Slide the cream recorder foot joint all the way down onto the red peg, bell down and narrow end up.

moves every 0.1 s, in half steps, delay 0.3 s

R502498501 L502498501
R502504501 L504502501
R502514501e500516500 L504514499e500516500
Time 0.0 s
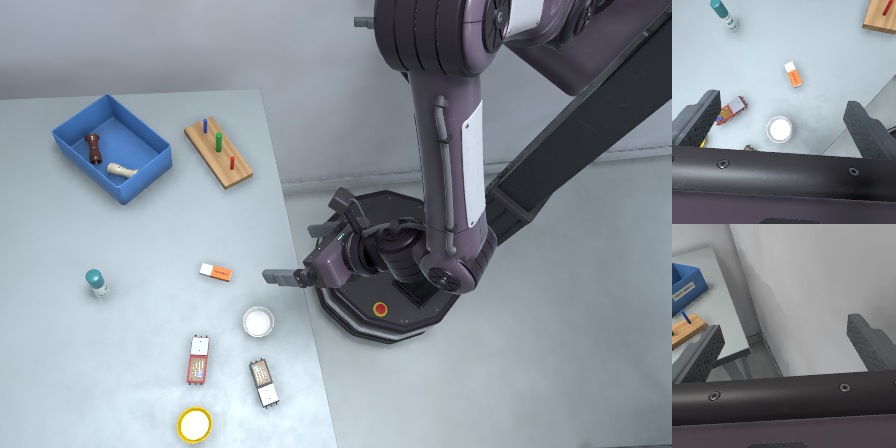C561 R558694481405530512514504599110e687654510 L525686328440576524560523577110e540569335

R504530499e500534500 L503530499e500532500
R504542499e500542500 L502542501e500542500
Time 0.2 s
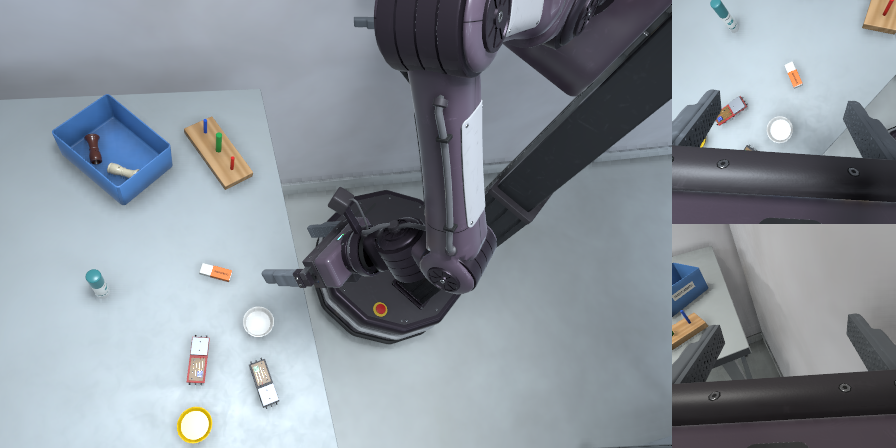C561 R558694481405530512514504599110e687654510 L525686328440576524560523577110e540569335

R502550501e499544497 L504548501e499550496
R502548501e497544497 L504548501e499548496
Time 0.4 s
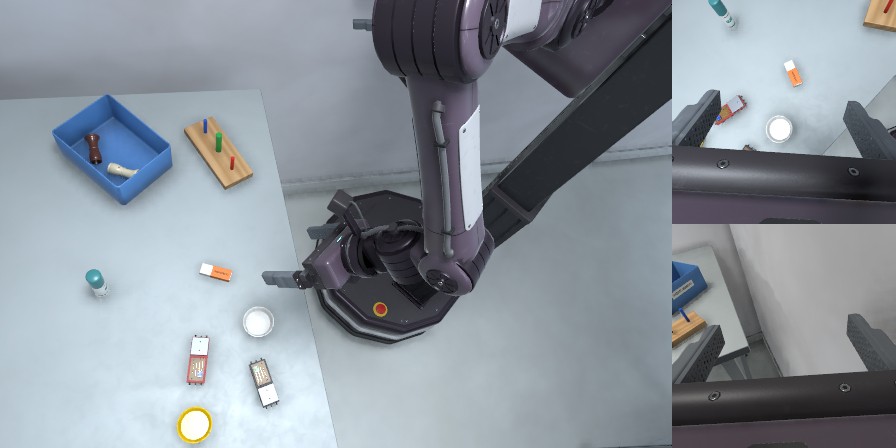C561 R558697481405530512514504599110e687655510 L525688328440577524560523577110e540571335

R503540499e498542499 L503540499e501542498
R503538499e500540500 L503538499e500540500
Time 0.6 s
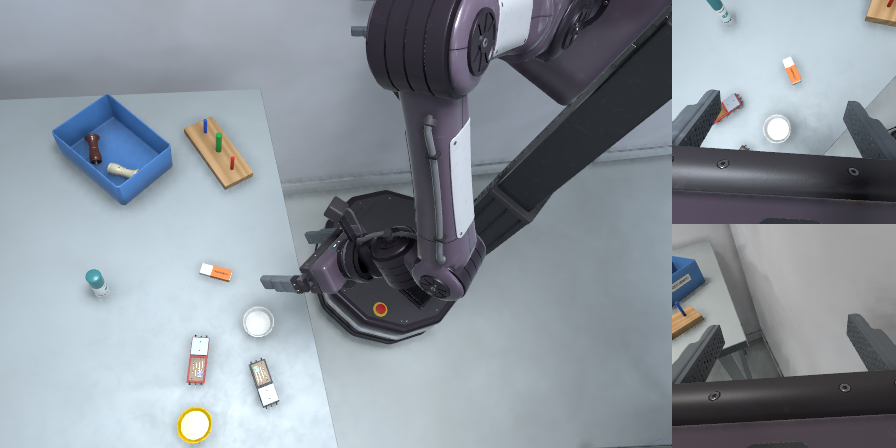C561 R558702481405530512514504599110e687660510 L525694328440576524560523577110e540575335

R504536501e500540500 L504536501e500538500
R504536501e500540500 L504536501e500538500
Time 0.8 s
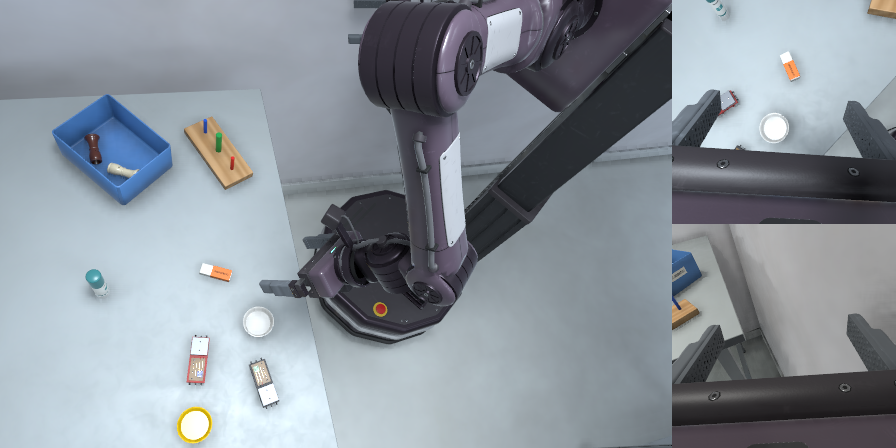C561 R558708481406530512514504599110e687665510 L525699328440576524560523577110e540581334

R502536501e500540500 L502536501e499538502
R502536501e498540499 L503536499e499538502
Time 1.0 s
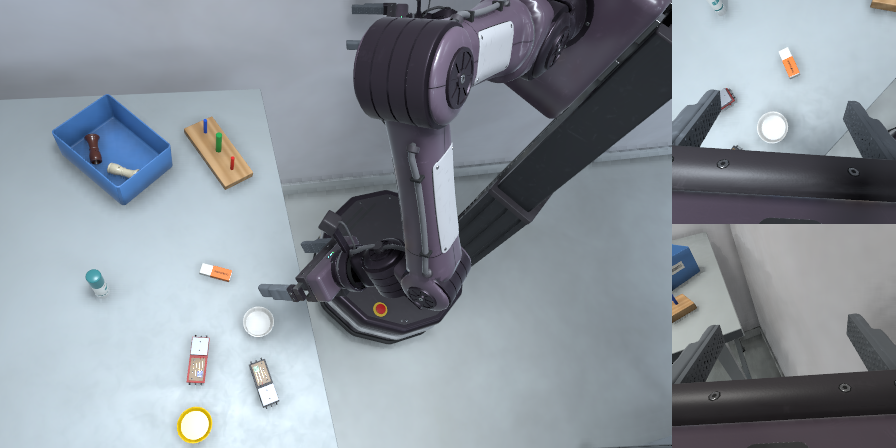C561 R558712481405530512514504599110e687669510 L525704328440576524560523577110e540585334

R503530499e499538502 L503528499e501532504
R503516499e501528504 L502516501e500520506
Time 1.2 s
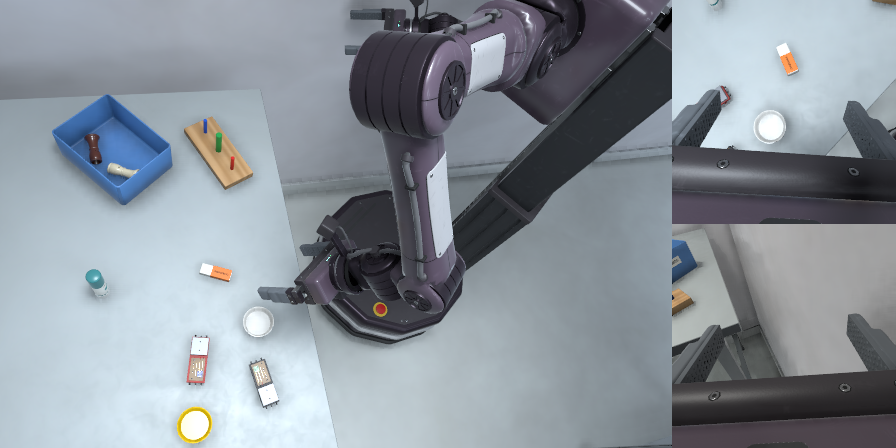C561 R558716481405530512514504599110e687674510 L525708328440576524560523577110e540590334

R504504501
L504498501
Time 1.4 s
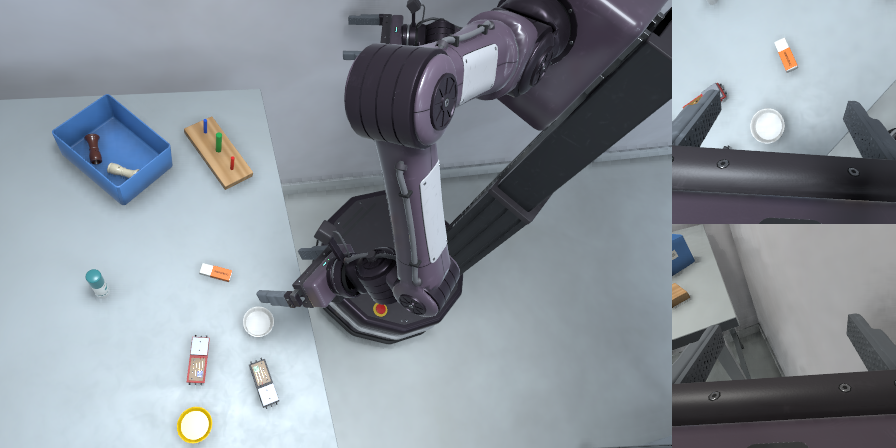C561 R558720481405530512514504599110e687678510 L525712328440577524560523577110e540594334

hold
hold
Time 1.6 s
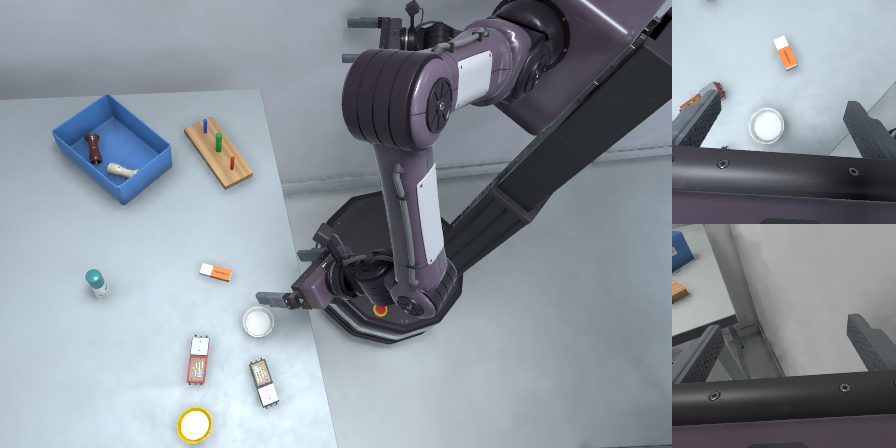C561 R558721481405530512514504599110e687682510 L525713328440577524560523577110e540596335

hold
Le506496496
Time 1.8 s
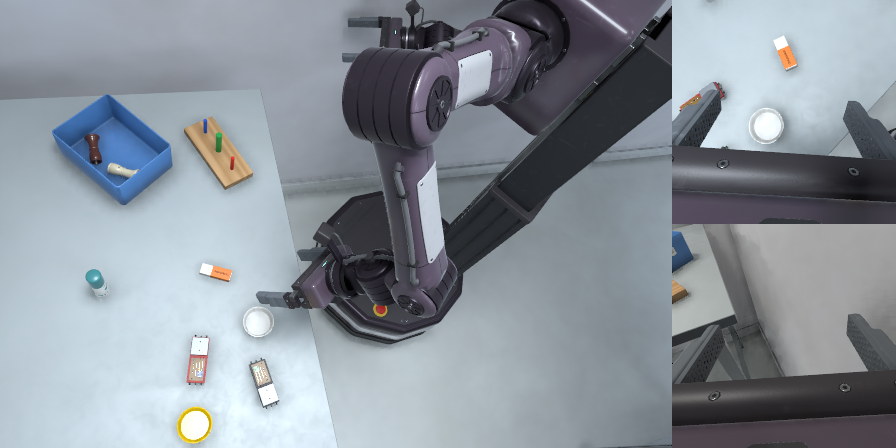C561 R558721481405530512514504599110e687681510 L525713328440577524560523577110e540596335

Le519488487
Le529482482
Le532480481
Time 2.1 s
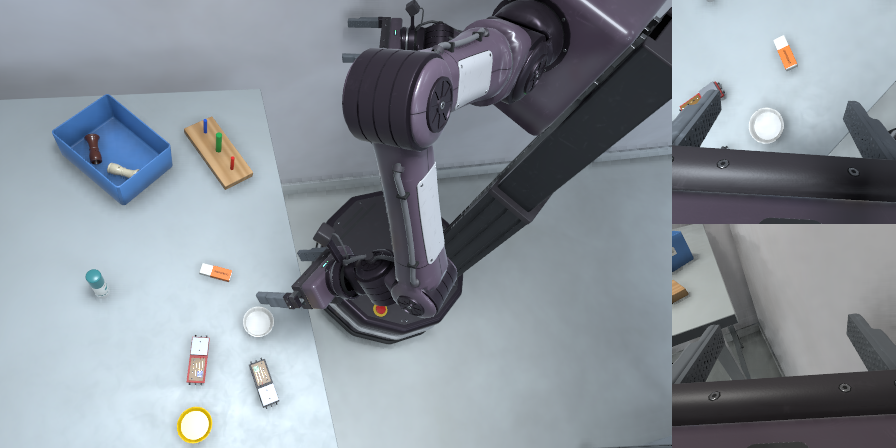C561 R558721481405530512514504599110e687681510 L525713328440577524560523577110e540596335

Le534482482
Le536482481
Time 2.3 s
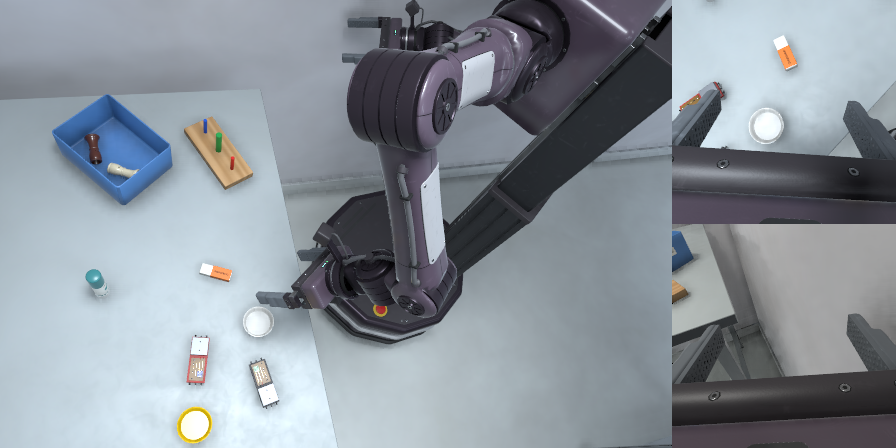C561 R558721481405530512514504599110e687681510 L525713328440577524560523577110e542595334

Le538482481
Le541484480
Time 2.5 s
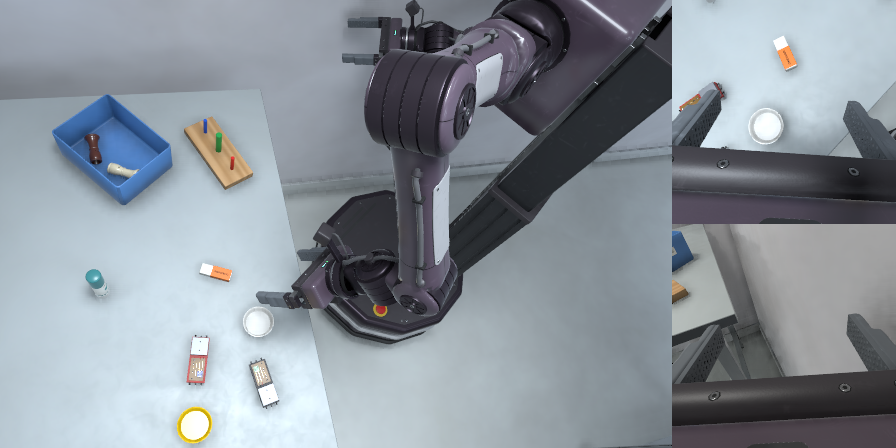C561 R558721481405530512514504599110e687681510 L525713328440576524560523577110e545593332

Le544486481
Le546486482
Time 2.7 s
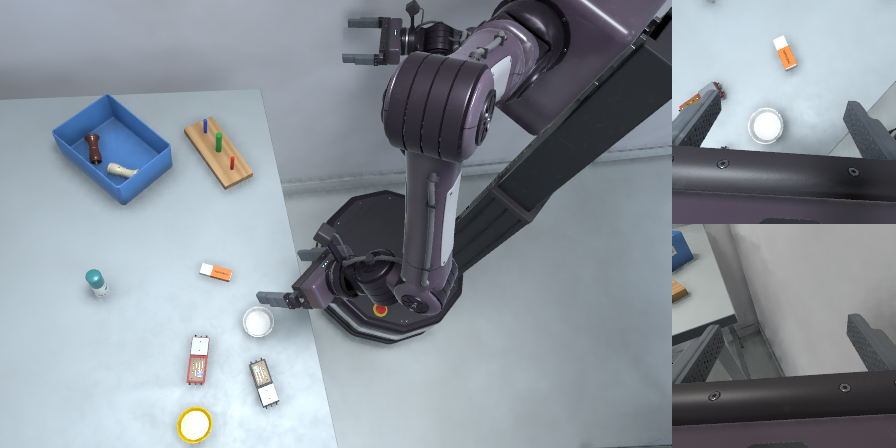C561 R558721481405530512514504599110e687681510 L525713328440576524560523577110e549591330

Le549488481
L503498499e551490481
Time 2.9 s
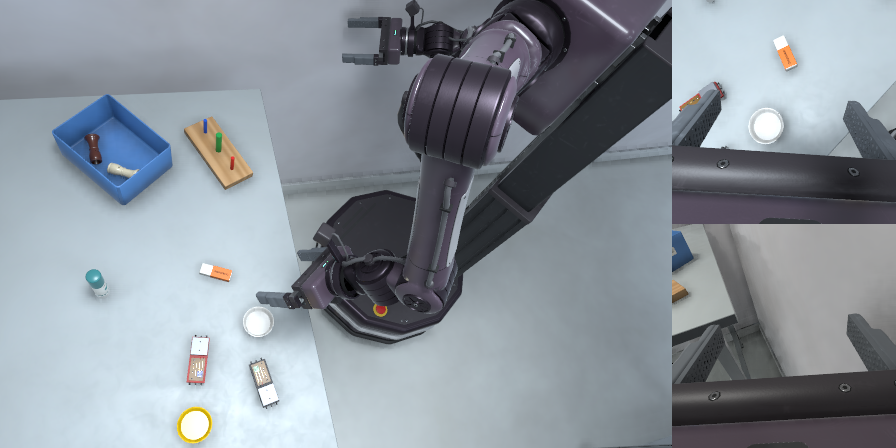C561 R558721481405530512514504599110e687681510 L525713328440576524560523577110e554589327

Le553494482
Le555494483
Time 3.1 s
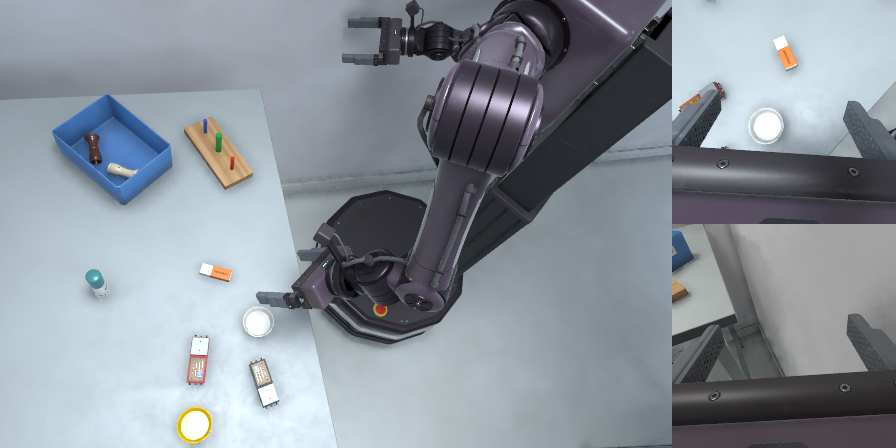C561 R558722481405530512514504599110e687682510 L525713328440576524560523577110e559588325

Le556498483
Le558500484
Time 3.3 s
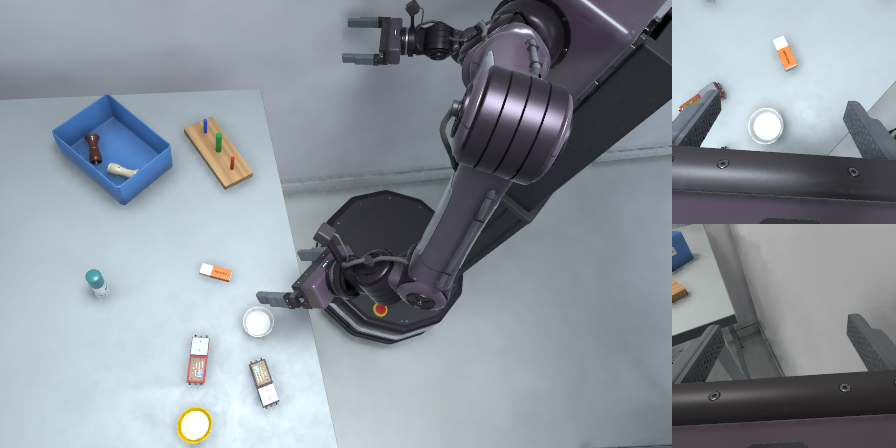C561 R558721481405530512514504599110e687681510 L525713328440576524560523577110e565586323

Le560504485
Le560508486
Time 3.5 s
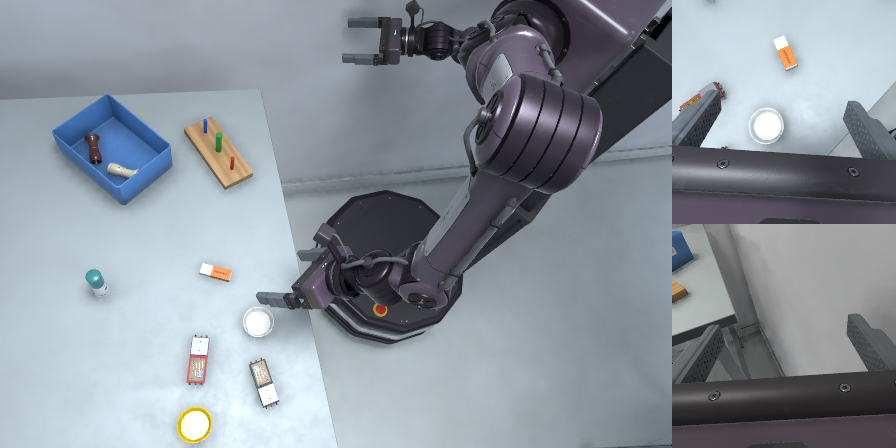C561 R558721481405530512514504599110e687681510 L525713328440576524560523577110e571586321

Le561510489
Le561514489
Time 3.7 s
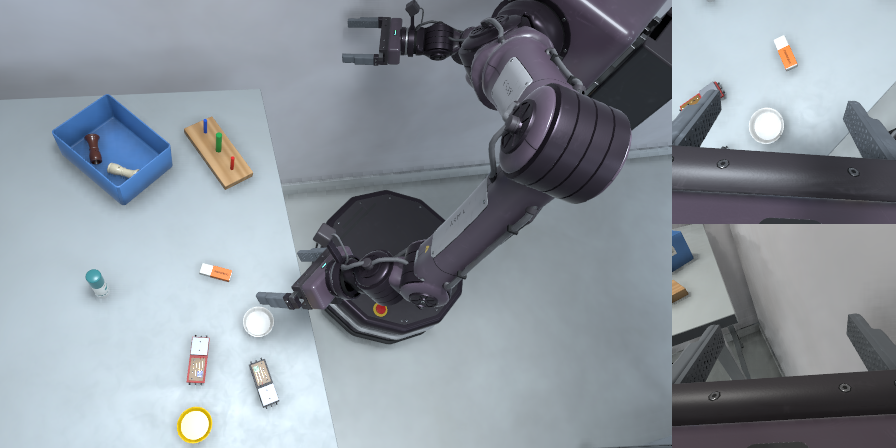C561 R558721481405530512514504599110e687681510 L525713328440576524560523577110e577586319

L502498501500500500460e560518491
L490500509499498497460e534514495
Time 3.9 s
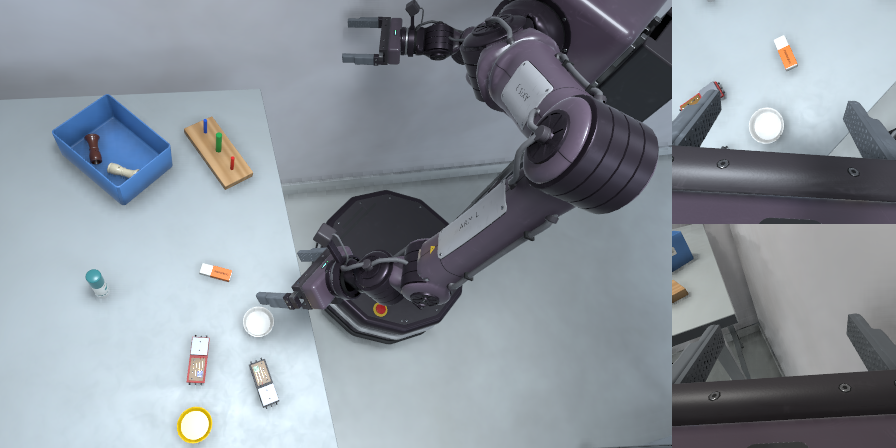C561 R558721481405530512514504599110e687681510 L525713328440576524560523577110e584587318

L471502524498494493460e495506496
L449504540498492487500e463502496
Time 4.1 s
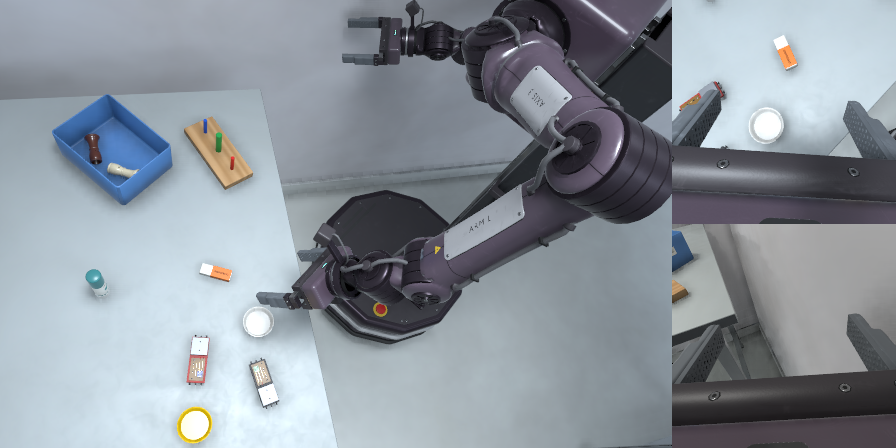C561 R558721481405530512514504599110e687681510 L525713328440576524560523577110e591588316

L430506556498488480460e440506496
L421504564497486478460e431514498
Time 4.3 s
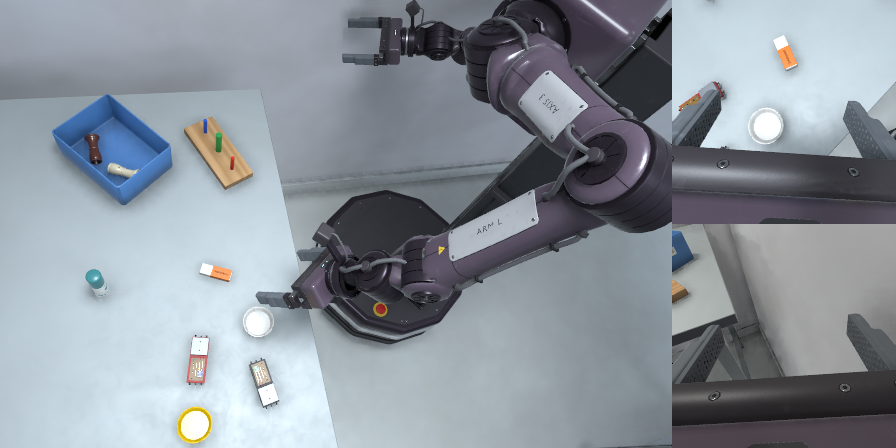C561 R559721481405530512514504599110e687682510 L524713328440577523559523577110e595590316

L421502564497486478464e427524496
L422500562496486480500e422534499
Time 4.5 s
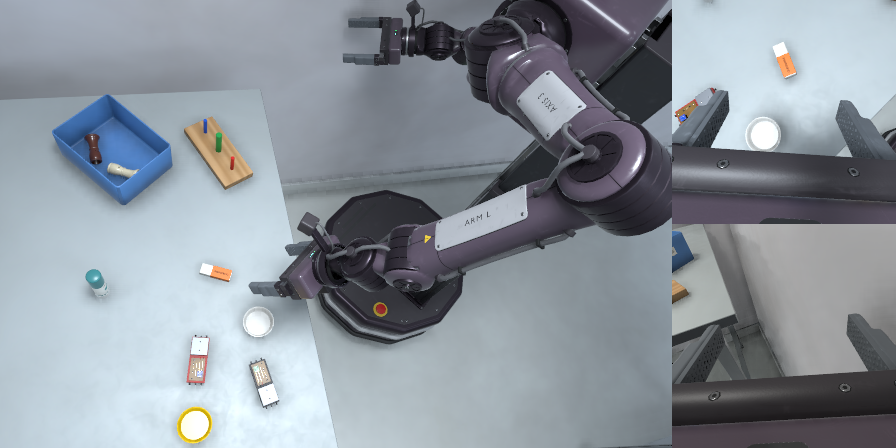C561 R559721481405530512514504599110e687681510 L518714333443580521558520579088e592591315

L422500562496486480500e415544503
L422502562497486478500e408556509
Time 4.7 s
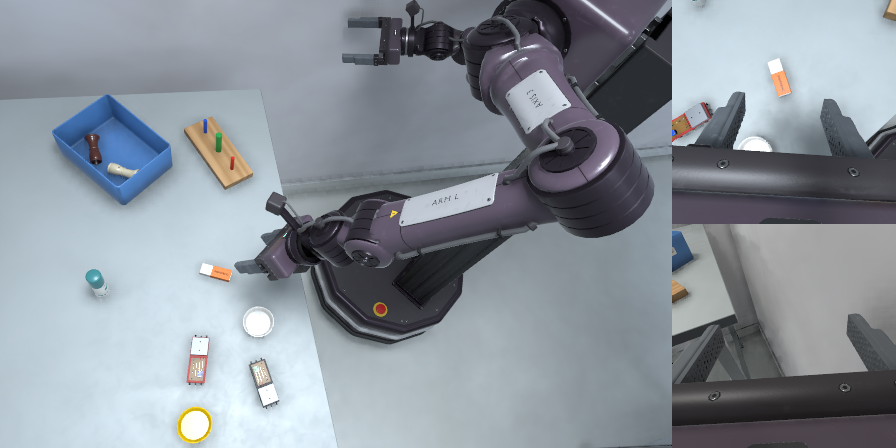C561 R558722481405530512514504599110e687682510 L509715340450585517555516582060e584592315

L422500562496486480500e405564518
L424502563494486479500e404570528
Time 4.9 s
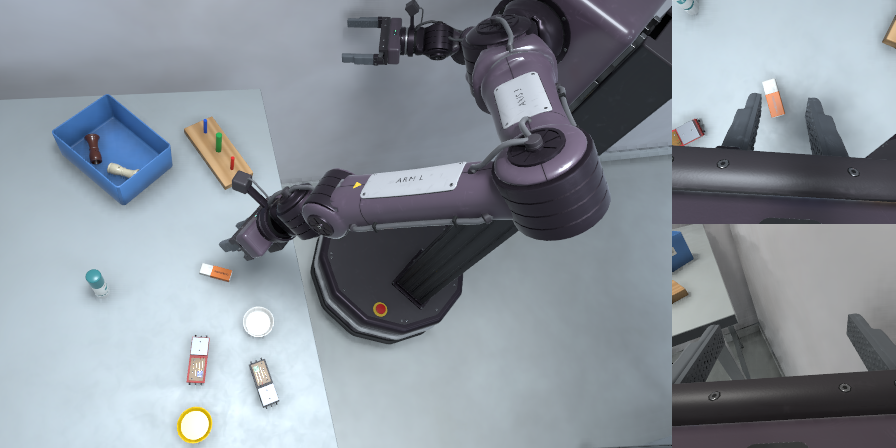C561 R558721481405530512514504599110e687681510 L500715347456588514552513584038e575596315

L424502563495486477500e402582540
L423504565497486478500
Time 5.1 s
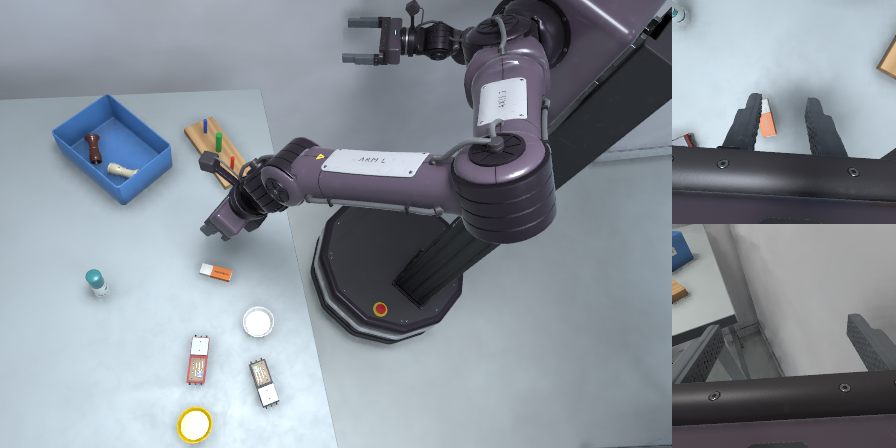C561 R558721481405530512514504599110e687681510 L491715354463592511548509587038e565602316

L424508563496486480500
L427510560496486480500
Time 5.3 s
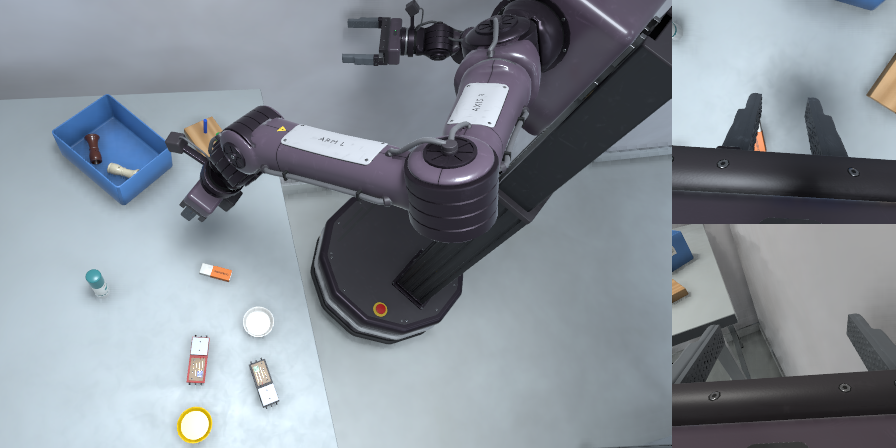C561 R558722481405530512514504599110e687681510 L482716361469595507544507589038e555610319

L434514558496488482500e417572607
L440514553497490484500e427546617
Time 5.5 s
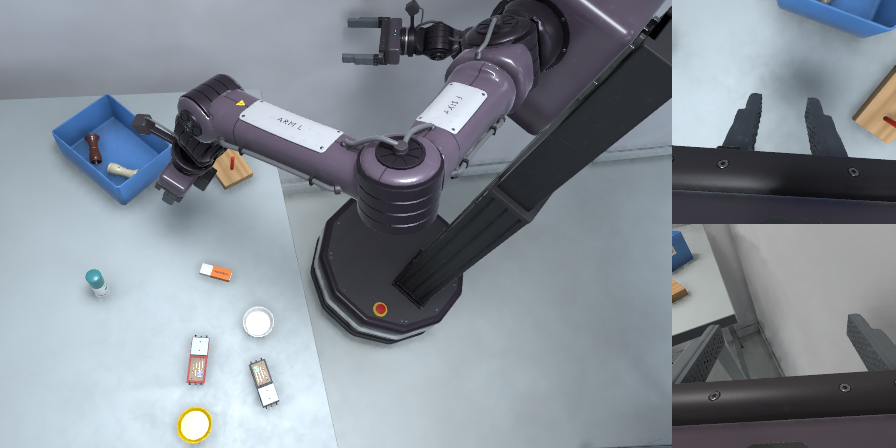C561 R558721481405530512514504599110e687681510 L473716368477597505540504592038e544619325

L449510544498492487500e439528617
L459510535498492489500e449512620
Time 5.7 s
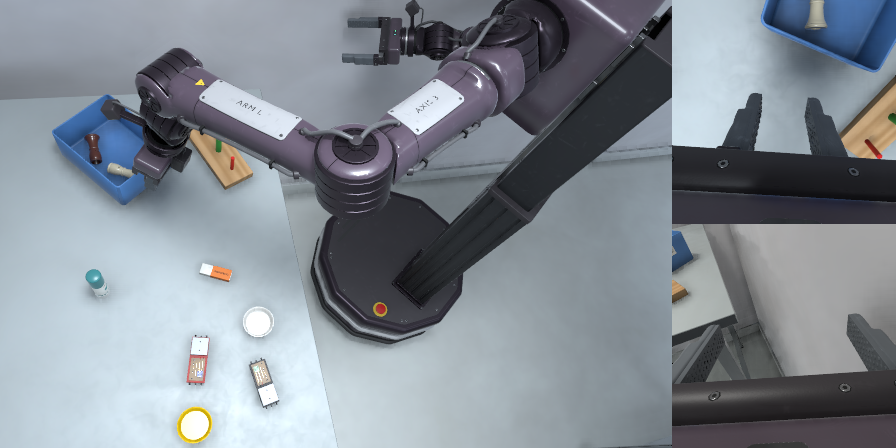C561 R558722481406530512514504599110e687681510 L464718375485599503535502594038e534629334

L468510525496494492500e462502612
L477504518498496495500
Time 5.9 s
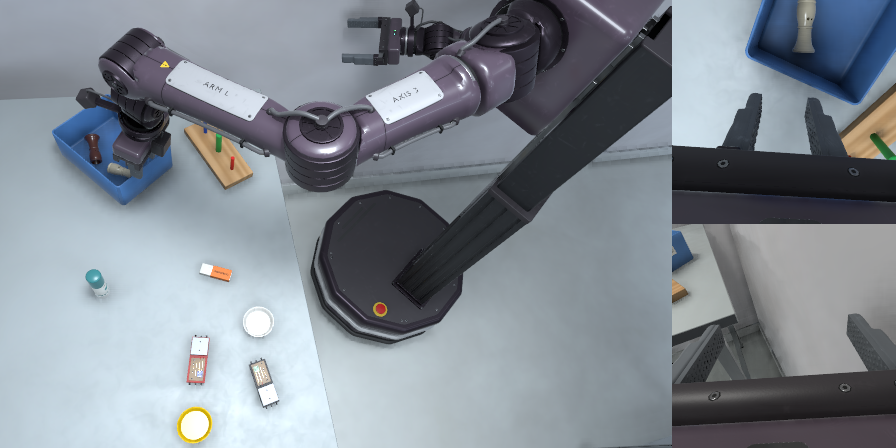C561 R558722481406530512514504599110e688681510 L457720381492600502531501595038e526635347

L485506512498496495500
L489500509
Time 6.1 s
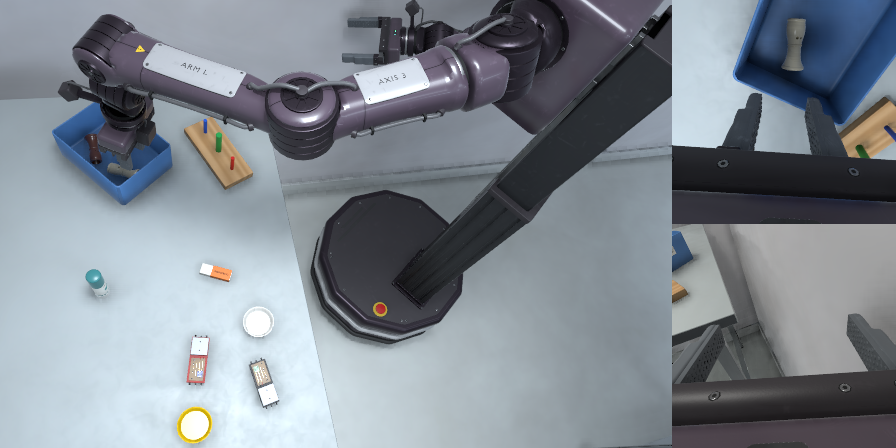C561 R558722481405530512514504599110e688681510 L452722386498600501528499596038e521636359

L496494505499498502500
hold
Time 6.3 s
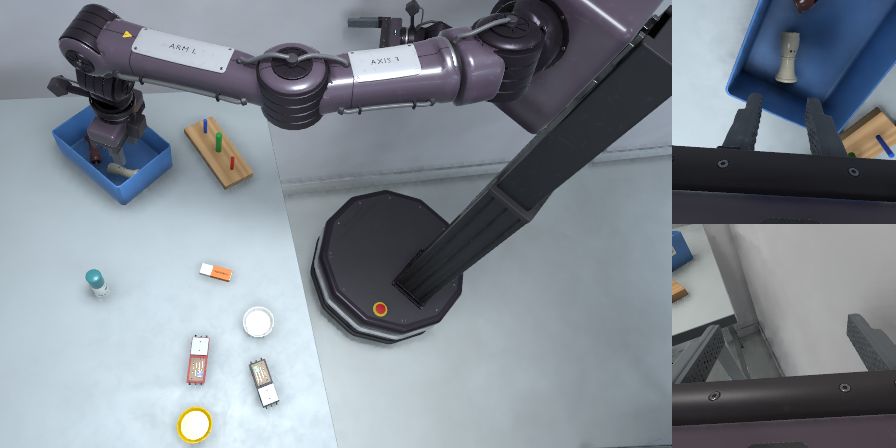C561 R558722481405530512514504599110e688681510 L449722388500600501527499596038e519636370

hold
hold
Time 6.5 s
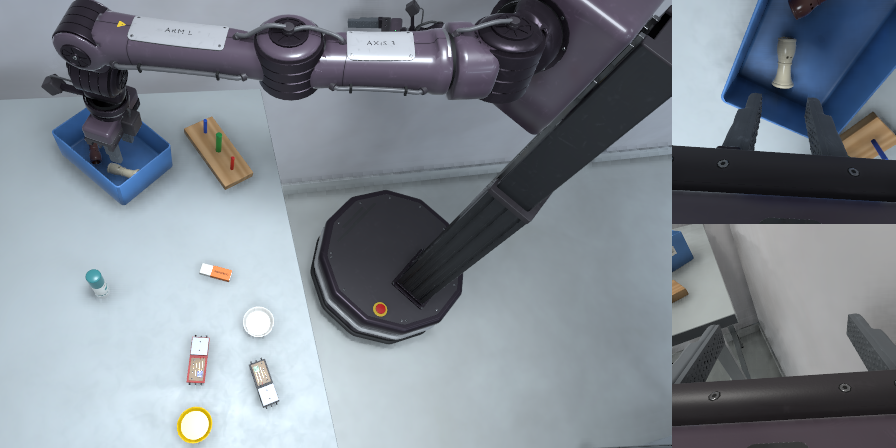C561 R558722481405530512514504599110e688681510 L447723390502600500526499597038e517636383

hold
L506514502
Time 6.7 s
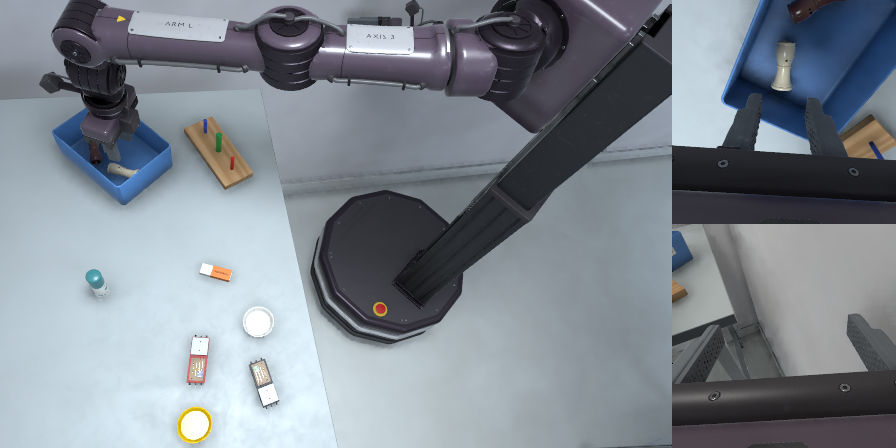C561 R558722482405530512514504599110e688681510 L447723390501600500525500597038e517636384

L505530504499502502500
L504542501498504499500
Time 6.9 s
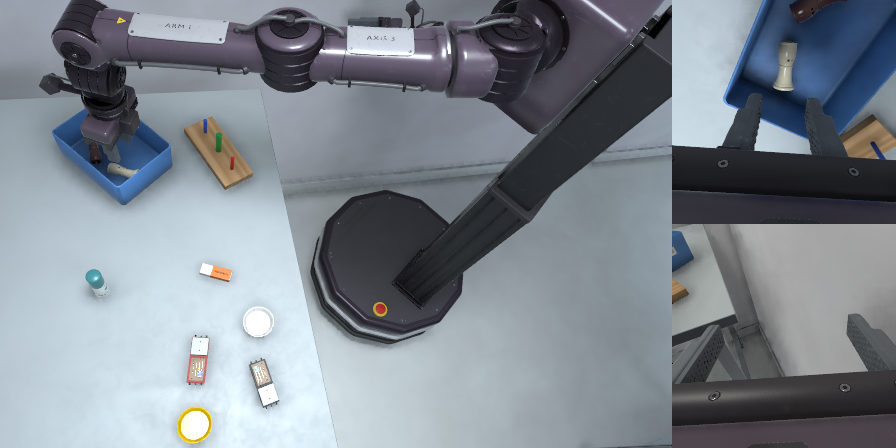C561 R558721481405530512514504599110e687681510 L447723389501600500525500597038e517636384

Re497502501 L504552499e507530522
L502556501501502498500e509524518
